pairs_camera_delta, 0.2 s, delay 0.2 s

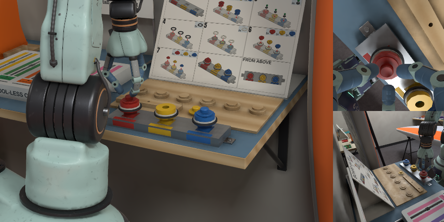R -89 -53 1340, 4 91 40, 99 0 -10, 26, tips 0 -22 145, 17 10 145, -17 10 145. Camera 1431, -4 -91 -41

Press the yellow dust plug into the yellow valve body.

position x=+73 y=-22 z=+0 rotation rx=-0.1 ry=-4.5 rz=-1.9 grip=+25 thumb thumb_x=+0 thumb_y=-11 thumb_z=+1 index index_x=+12 index_y=+6 index_z=+2 middle middle_x=-12 middle_y=+6 middle_z=+2
